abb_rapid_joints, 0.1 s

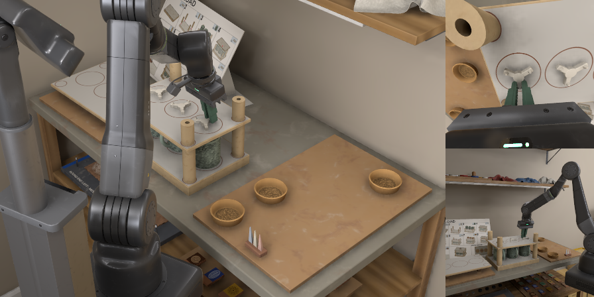R joints -18 29 96 -10 47 46, 542 62 166, 20 -7 -98, 36 93 1, 9. Torso joints 498. Base. Camera -771 -671 1142, 72 38 -58, 47 -88 1
MoveAbsJ [-18.3,28.8,95.5,-10.1,46.5,45.6], vmax, fine, tool0;
g_MoveTo 8.7;
Set_torso [498.3];
Set_base [0.0,0.0,0.0];

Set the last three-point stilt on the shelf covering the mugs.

MoveAbsJ [-18.3,28.9,95.5,-10.1,46.5,45.6], vmax, fine, tool0;
g_MoveTo 22.7;
Set_base [0.1,0.1,0.0];
